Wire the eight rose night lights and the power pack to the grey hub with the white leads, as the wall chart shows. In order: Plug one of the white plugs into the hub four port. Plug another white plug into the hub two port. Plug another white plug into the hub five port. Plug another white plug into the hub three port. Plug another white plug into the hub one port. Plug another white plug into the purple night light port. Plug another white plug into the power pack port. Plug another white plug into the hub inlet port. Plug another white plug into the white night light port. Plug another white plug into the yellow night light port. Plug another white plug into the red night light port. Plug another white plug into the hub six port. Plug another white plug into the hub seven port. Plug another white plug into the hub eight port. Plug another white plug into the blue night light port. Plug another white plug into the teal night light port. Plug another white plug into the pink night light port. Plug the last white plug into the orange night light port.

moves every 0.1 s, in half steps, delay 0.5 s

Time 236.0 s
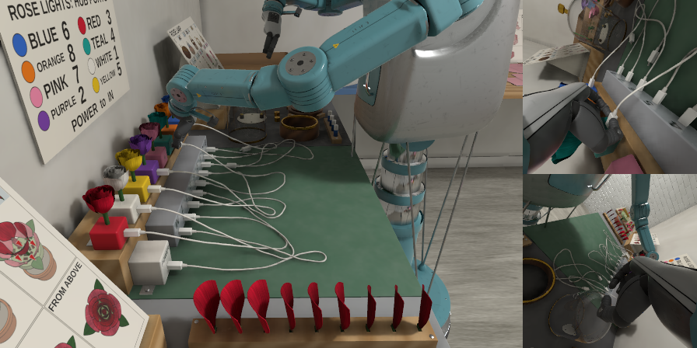C528 R505563558475597500499500400008t518531607i518563608m506543574e563529631 L442603480455589496494493400002t522466606i518443608m507456563e522547428

L504500498
L504500498
hold
hold
L502500500
hold
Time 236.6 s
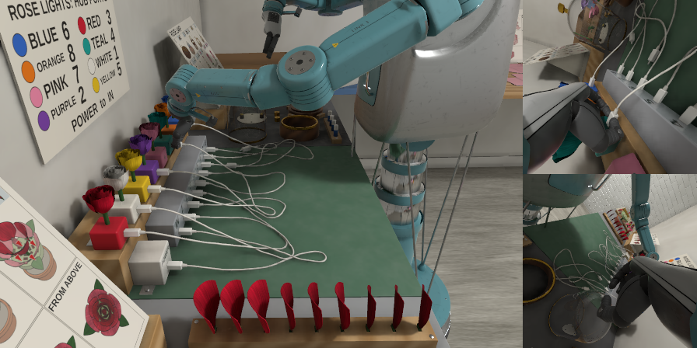C528 R504563558475597500499500400008t518531607i518563608m506543574e563529631 L442603480454589496495493400002t522466606i518443608m507456563e522547426

hold
Lt500489494i503511493
L500500500t501500500i500501500
Lt500501500i499499500
Lt500502500i498498500
Lt500503500i499498499
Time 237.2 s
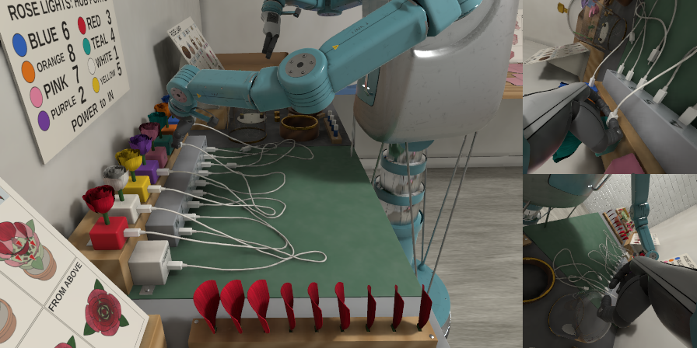C528 R504564558476597500499500400008t518531607i518563608m506543574e563529631 L442603480454589496495493400001t521465607i518442609m507456563e522547426

L504498500t500503501i499497499
L532488499t499504500i499495499m500501504
L566478503t498502499m500500506
L594472520504500500500t498500499m500499507e533510425
L605476540506502500500t498499500i500500499m500500506
